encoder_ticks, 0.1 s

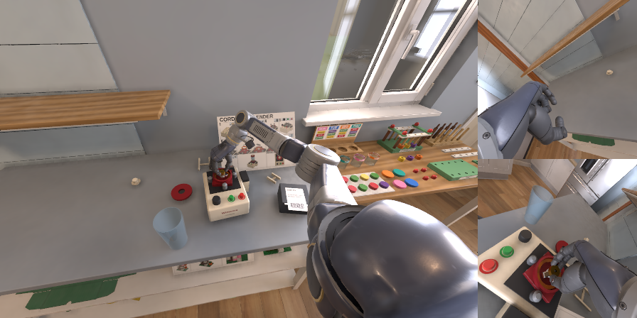R joints 42 79 -77 46 109 -83 -78, 593 -276 148, 0 -1 -100, 19 98 -1, 16, tips 14 32 124, 24 62 125, 6 64 125, -10 40 64, -21 40 58. L joints 69 66 -47 121 50 -91 29, 481 319 333, 34 3 -94, -94 -8 -34, 15, tips 17 -25 106, 17 -68 108, 6 -44 74, -10 -40 66, -21 -39 59. Torso joints 603. Base. Head -33 39. Camera 106 -46 655, 65 -42 -64, -54 -84 0
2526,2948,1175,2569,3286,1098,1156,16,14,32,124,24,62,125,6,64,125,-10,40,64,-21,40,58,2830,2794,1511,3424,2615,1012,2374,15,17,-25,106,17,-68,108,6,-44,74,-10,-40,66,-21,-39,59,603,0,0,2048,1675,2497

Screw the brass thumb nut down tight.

2594,2936,1151,2690,3253,1213,1343,1,19,59,113,21,47,120,6,50,119,-10,40,61,-21,39,56,2830,2793,1509,3423,2613,1014,2373,15,17,-25,106,17,-68,107,6,-44,74,-10,-40,66,-21,-39,58,604,0,0,2048,1675,2497
